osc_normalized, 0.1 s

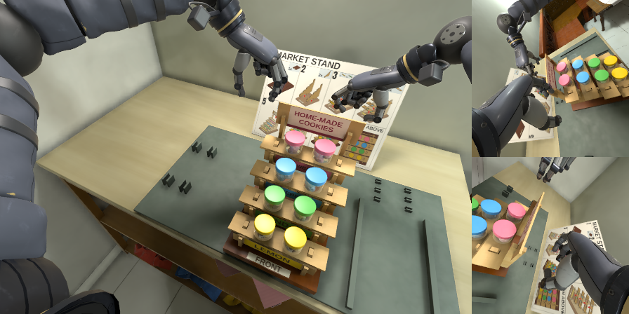R 660 -61 1034, 0 0 -100, 26 97 0, 26, tips 16 19 107, 16 75 108, 6 43 74, -10 40 66, -21 39 60. L 570 160 1103, 2 -1 -100, -20 98 -1, 52, tips 15 -13 124, 24 -80 126, 6 -80 125, -10 -40 66, -22 -39 59. Base. Head 22 46. Camera 124 30 1374, 64 26 -72, 38 -93 0

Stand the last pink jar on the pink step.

[0.000, 0.000, 0.000, 0.000, 0.000, 0.000, 0.47, 0.000, 0.000, 0.000, 0.000, 0.000, 0.000, 0.000, 0.000, 0.000, 0.000, 0.000, 0.000, 0.000, 0.000, 0.000, 0.015, 0.097, -0.042, 0.000, 0.006, 0.017, -0.10, 0.000, 0.000, 0.000, 0.000, 0.000, 0.000, 0.000, 0.000, 0.000, 0.000, 0.000, 0.000, 0.000, 0.000, 0.000, 0.000, 0.000, 0.000, 0.000, 0.000]
